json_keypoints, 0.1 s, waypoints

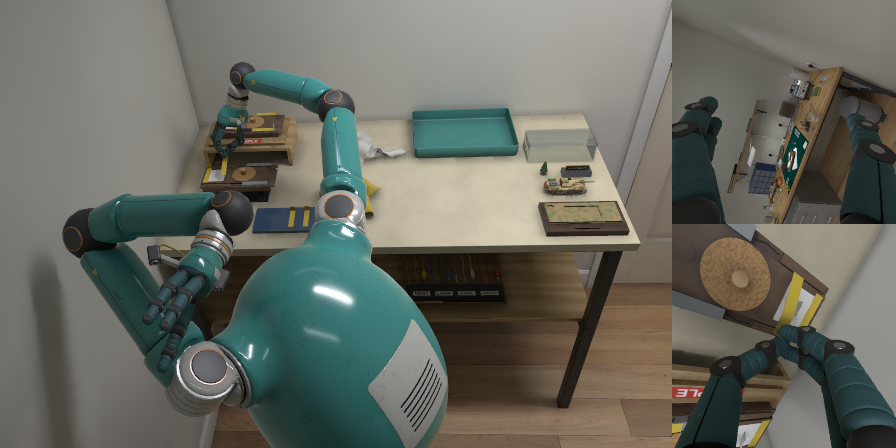R 610 -430 125, 23 33 -92, 44 81 40, 0, tips 0 -3 143, 12 3 146, -12 3 144. L 27 301 473, -24 96 -13, 32 -5 -95, 126, tips 0 75 145, 12 -74 147, -12 -74 147. Camera -477 577 1131, 43 -60 -68, -85 -53 -7
{"right": {"points": [582.0, -469.5, 235.3, 605.5, -438.2, 121.4, 614.2, -422.1, 129.4], "thumb": [0.0, -3.0, 142.6], "index": [11.5, 2.9, 145.5], "middle": [-11.5, 3.0, 144.5]}, "left": {"points": [56.0, 186.0, 489.0, 50.4, 298.1, 404.4, 3.2, 304.7, 542.5], "thumb": [0.0, 75.1, 145.4], "index": [11.5, -74.1, 146.5], "middle": [-11.5, -74.1, 146.5]}}

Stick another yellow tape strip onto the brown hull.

{"right": {"points": [582.0, -470.1, 218.3, 605.8, -439.4, 104.3, 614.5, -423.2, 112.2], "thumb": [0.0, 5.9, 137.6], "index": [11.5, -7.4, 140.6], "middle": [-11.5, -3.7, 141.2]}, "left": {"points": [56.9, 186.1, 489.0, 51.2, 298.2, 404.4, 4.0, 304.8, 542.5]}}
